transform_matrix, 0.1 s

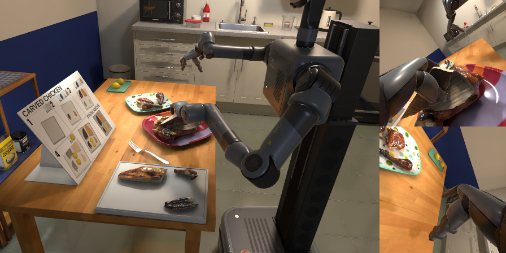R 405 -605 918, -18 -38 -91, 91 -42 0, 95, tips 17 -9 123, 29 103 125, 6 103 125, -18 102 121. L 466 -138 832, 10 -48 -87, -29 82 -49, 38, tips 18 -24 122, 27 -80 125, 6 -78 125, -16 -85 121. Base. Camera 501 996 1411, -6 -88 -48, -100 4 5
right matrix: 0.379 0.908 -0.177 0.405 0.827 -0.418 -0.375 -0.605 -0.415 -0.004 -0.910 0.918; gripper: 0.095; thumb: 0.017 -0.009 0.123; index: 0.029 0.103 0.125; middle: 0.006 0.103 0.125; ring: -0.018 0.102 0.121
left matrix: -0.951 -0.294 0.099 0.466 -0.304 0.821 -0.483 -0.138 0.061 -0.489 -0.870 0.832; gripper: 0.038; thumb: 0.018 -0.024 0.122; index: 0.027 -0.080 0.125; middle: 0.006 -0.078 0.125; ring: -0.016 -0.085 0.121
base: 0.000 0.000 0.000

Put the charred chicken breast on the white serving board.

right matrix: 0.379 0.908 -0.177 0.405 0.827 -0.418 -0.375 -0.605 -0.415 -0.004 -0.910 0.917; middle: 0.006 0.102 0.125
left matrix: -0.951 -0.290 0.105 0.465 -0.303 0.814 -0.495 -0.136 0.058 -0.503 -0.862 0.832; gripper: 0.078; thumb: 0.017 0.006 0.122; index: 0.028 -0.094 0.125; middle: 0.006 -0.093 0.125; ring: -0.017 -0.100 0.121
